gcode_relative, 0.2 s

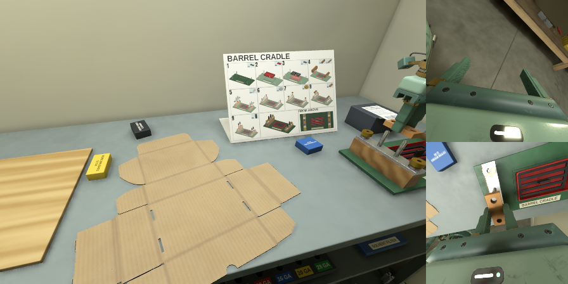R 515 -590 996, 0 0 -100, -3 -100 0, 27. L -113 357 383, -86 -8 -51, -27 91 31, 110. Base. Head -14 34. Camera 223 -22 1237, 80 -20 -56, -25 -97 0

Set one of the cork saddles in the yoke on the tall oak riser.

T1 G91 G1 X0.3 Y0.5 Z-0.8 A0.0 B0.0 C0.0 S0.2
